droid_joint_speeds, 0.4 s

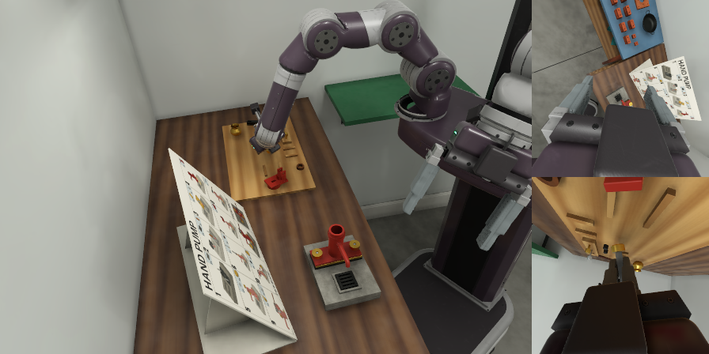R joints 32 40 36 82 110 -51 125, 317 -537 73, -38 -62 -68, 92 -21 -32, 11. L joints -6 11 -6 104 0 41 36, 518 141 402, 50 -5 -86, 42 -86 29, 94. Torso joints 694. Base. Camera 909 292 815, -43 -62 -66, -78 63 -8

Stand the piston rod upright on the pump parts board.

[-0.15, 0.05, 0.25, -0.20, -0.24, -0.40, 1.20, 1.00, 0.00, 0.00, 0.00, 0.00, 0.00, 0.00, 0.00, 0.00, 0.000, 0.000, 0.000, 0.000]
